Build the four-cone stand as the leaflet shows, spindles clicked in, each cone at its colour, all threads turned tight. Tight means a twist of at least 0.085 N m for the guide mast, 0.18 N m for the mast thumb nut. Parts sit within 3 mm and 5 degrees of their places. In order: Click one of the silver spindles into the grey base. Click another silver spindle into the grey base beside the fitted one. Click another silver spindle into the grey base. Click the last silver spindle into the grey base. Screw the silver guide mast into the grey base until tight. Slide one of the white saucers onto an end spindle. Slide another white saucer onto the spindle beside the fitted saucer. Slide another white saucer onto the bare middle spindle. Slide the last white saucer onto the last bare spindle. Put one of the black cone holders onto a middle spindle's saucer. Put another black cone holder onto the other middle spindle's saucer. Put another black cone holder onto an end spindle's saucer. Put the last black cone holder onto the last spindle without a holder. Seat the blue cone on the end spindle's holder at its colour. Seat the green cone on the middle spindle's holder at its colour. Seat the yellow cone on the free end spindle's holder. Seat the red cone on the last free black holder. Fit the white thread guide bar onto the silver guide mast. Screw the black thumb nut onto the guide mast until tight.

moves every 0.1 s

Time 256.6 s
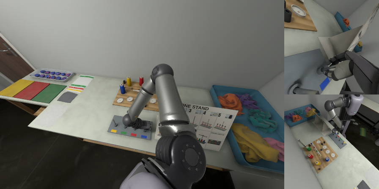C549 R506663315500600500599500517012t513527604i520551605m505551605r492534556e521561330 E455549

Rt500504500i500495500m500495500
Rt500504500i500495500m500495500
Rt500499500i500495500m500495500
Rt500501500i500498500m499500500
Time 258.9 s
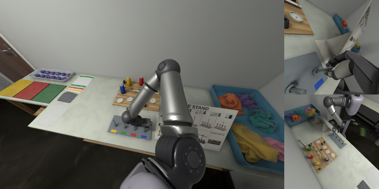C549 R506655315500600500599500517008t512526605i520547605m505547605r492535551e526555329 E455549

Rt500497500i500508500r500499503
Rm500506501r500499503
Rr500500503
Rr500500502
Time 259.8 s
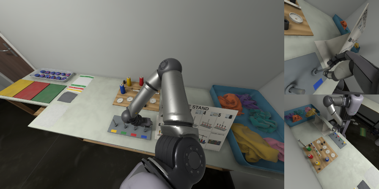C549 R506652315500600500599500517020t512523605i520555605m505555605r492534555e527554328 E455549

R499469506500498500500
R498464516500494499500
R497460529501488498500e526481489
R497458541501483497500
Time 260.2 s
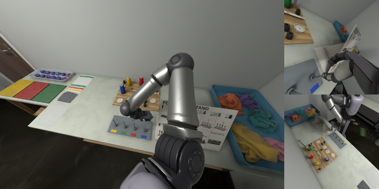C549 R505639322501600500597499526031t512518605i520561605m505561605r492534555e534548326 E455549

R496458548501480496500
R498460552501480496500
R499462554502480497500
R503465555502480497500
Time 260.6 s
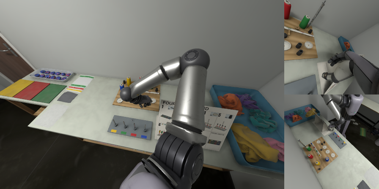C549 R505626341504600502588495548031t512518605i520561605m505561605r492534555e543542321 E455549

R507468556503481497500
R511471557503482496500
R514474558503484496500
R517476559503485497500
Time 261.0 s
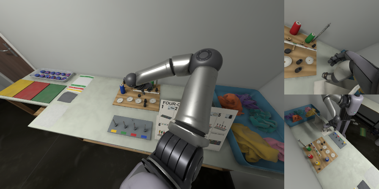C549 R509616361507600506576491565031t512518605i520561605m505561605r492534555e550541318 E455549

R519478559503485497500
R521479559503486497500
R522481558504486497500e510508499
R523482558504487497500e508509501
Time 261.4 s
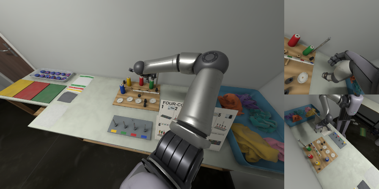C549 R516609382509599510563486576031t512518605i520561605m505561605r492534555e554542316 E455549

R524484558504488498500
R525485558503488498500
R526486559502488499500
R526488559502488499500
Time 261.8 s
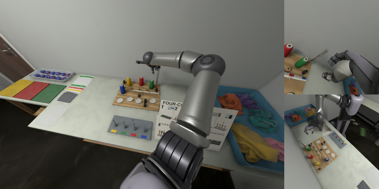C549 R525604403509599514552483584031t512518605i520561605m505561605r492534555e554545318 E455549

R526489560501488500500
R526493559501488500500
R526497559501488500500
R522504551502490500500
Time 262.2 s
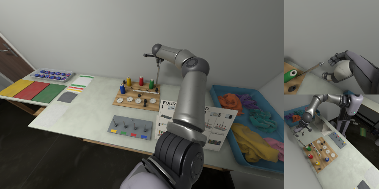C549 R535602423508599515540484590031t512517605i520561605m505561605r492534555e548551323 E455549

R515511537502493500500
R508513522502495500500
R503509510
hold
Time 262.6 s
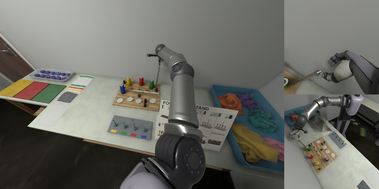C549 R538606431507598517534482592031t512517605i520561605m505561605r492534555e540559328 E455549

R500500499500500501500
hold
hold
hold
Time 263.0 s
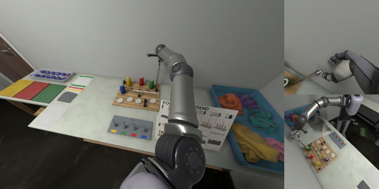C549 R538606432506598516535483592031t512517605i520561605m505561605r492534555e540559328 E455549

R498507498
R497514498
R497521498
R498524499
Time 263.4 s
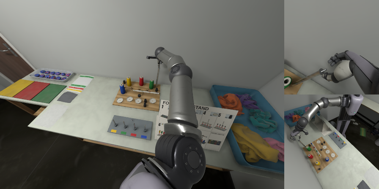C549 R537611432506598516535483592031t512517605i520561605m505561605r492534555e539561328 E455549

R499525498
R500525498
R500523498
R500520498
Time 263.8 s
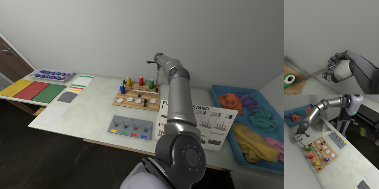C549 R537620432506598516535483592031t512517605i520561605m505561605r492534555e538564329 E455549

R499512499
hold
hold
R500499498t500507500i500496500m500495500
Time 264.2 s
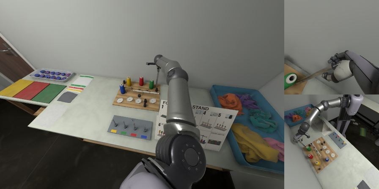C549 R537622432506598516535483592031t512518605i520561605m505561605r492534555e538566330 E455549

Rt500513500i500488500m500488500
Rt500504499i500494500m500495500
Rt501513497i499494499m500495498r500500499
Rt500504500i500496500m500496500r499500500
